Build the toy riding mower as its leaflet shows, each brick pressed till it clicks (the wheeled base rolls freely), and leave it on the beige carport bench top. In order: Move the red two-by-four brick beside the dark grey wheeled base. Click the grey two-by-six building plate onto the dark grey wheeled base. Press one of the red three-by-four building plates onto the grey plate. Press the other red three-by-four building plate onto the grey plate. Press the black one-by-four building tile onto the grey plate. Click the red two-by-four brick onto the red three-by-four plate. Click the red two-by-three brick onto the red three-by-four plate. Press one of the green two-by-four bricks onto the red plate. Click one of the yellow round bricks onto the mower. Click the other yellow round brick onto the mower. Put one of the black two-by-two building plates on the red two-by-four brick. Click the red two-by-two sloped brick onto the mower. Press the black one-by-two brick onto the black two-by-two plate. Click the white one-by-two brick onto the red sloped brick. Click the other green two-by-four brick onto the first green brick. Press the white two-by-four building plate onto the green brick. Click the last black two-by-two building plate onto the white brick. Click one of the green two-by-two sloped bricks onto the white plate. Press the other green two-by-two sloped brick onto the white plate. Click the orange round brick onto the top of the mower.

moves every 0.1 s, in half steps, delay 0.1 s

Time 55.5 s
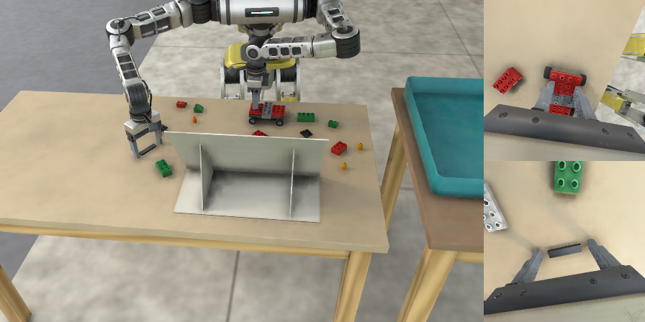C540 R414734546500600500434500424088e392659611 L507721591499600500515500599037e576653574

L500516500
L500524500
L500530500
L504534500500502498500
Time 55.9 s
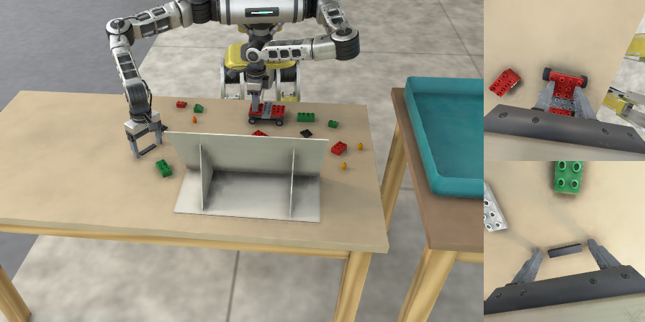C540 R414734546500600499434499424088e392659611 L506723592499600500515500599037e575655574

L506540500
L506538500500500498500
hold
hold
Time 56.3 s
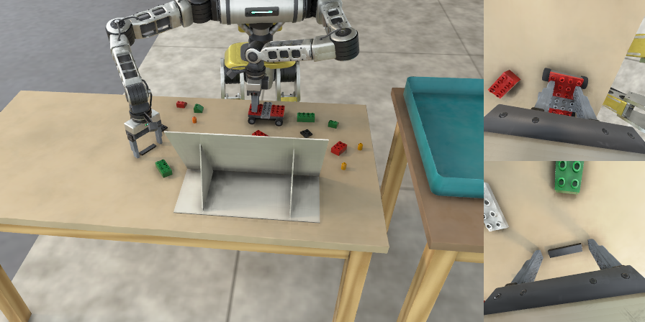C540 R414734546500600499434499424088e392659611 L506724592499600500515500599037e575655574

hold
L506506498
R500500498500500500460 L506480498e498482500
R500498500500500500460 L502474500e500480500
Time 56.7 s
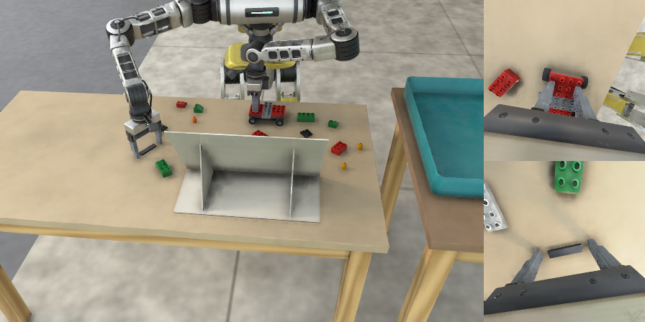C540 R414734545500600500435500424076e392659611 L507723591500600500515500599037e575654574

R500498500500500500460 Le500484500
R500500500500500500490
R506496502500498500490 L506498494500498500500
R532474515500494500490 L541488471500484500500
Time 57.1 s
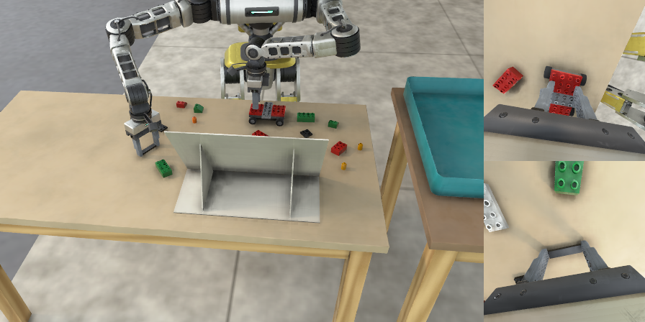C540 R415733546500600500435500424063e392659611 L507721591500600500514500599037e576652574

R566452525500490500500 L577480443500468500500
R591452536502486500500 L599484428500460500500
R601466544502484500500e506488486 L603492422500456500518
R607476546500484500500e512490476 L603500422500456500500
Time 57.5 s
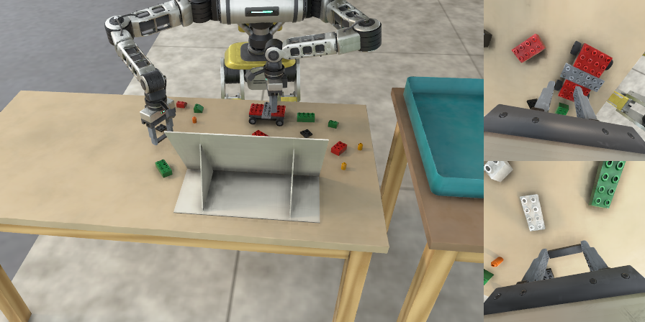C540 R433724553499600500443499418063e392656611 L527717576500600500486500599053e598649580

R609480546500484498500 L605504424500458500500
R609484546502482498500 L605506422500458498500
R609488546502482500500 L603508422500456498500
R609490544502484500500 L603512422500456500500
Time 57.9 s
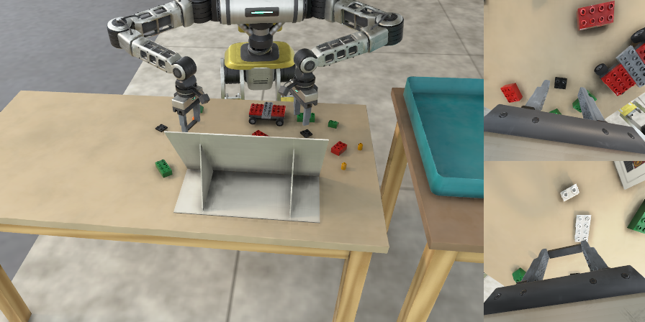C540 R454720562500600499453499412063e395656605 L547718561500600500458500591055e611650588

R609490544502484498500 L603518424500456500500
R609494546500484498500 L603524424500456498500e524504520
R609496546500484500500 L595530430498460498500
R611496546500482500500e589504431 L557528457498476500500
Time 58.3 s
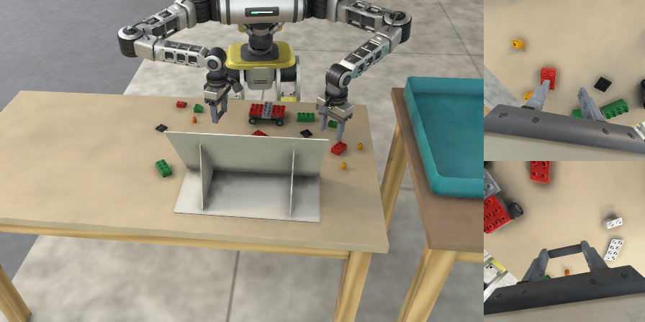C540 R481719573500600500465500406063e411658588 L572723543500600500428500570055e620652595

R611498546500482500500e599504436 L518522486
R609500546500484498500e603506446
R609502544500484498500 L498502500
R609506544500484498500
